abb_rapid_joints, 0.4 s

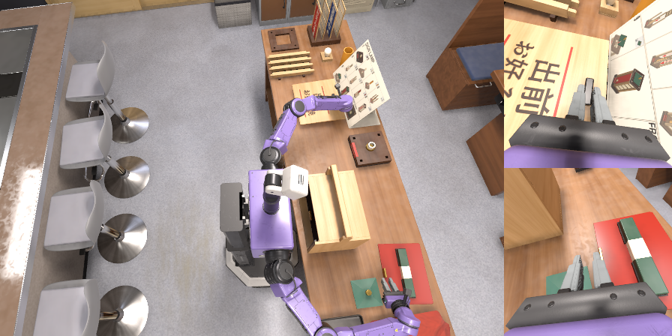R joints 62 59 116 73 98 95 -113, 562 -284 108, 0 77 -64, 100 -1 -1, 21. L joints 104 69 46 60 40 76 81, 481 765 66, -3 71 -71, 100 8 4, 16. Torso joints 694. Base. Camera 8 -358 1602, -2 41 -91, 100 -3 -4
T_ROB_R: MoveAbsJ [62.3,59.1,116.0,73.1,97.7,95.5,-112.6], vmax, fine, tool0;
T_ROB_R: g_MoveTo 21.2;
T_ROB_L: MoveAbsJ [104.1,69.1,45.7,60.4,39.8,76.2,81.2], vmax, fine, tool0;
T_ROB_L: g_MoveTo 15.6;
Set_torso [693.9];
Set_base [0.0,0.0,0.0];

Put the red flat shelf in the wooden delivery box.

T_ROB_R: MoveAbsJ [64.3,51.9,113.9,62.0,95.9,96.7,-117.4], vmax, fine, tool0;
T_ROB_L: MoveAbsJ [127.9,84.5,45.7,91.7,16.6,95.9,81.4], vmax, fine, tool0;
T_ROB_L: g_MoveTo 0.1;
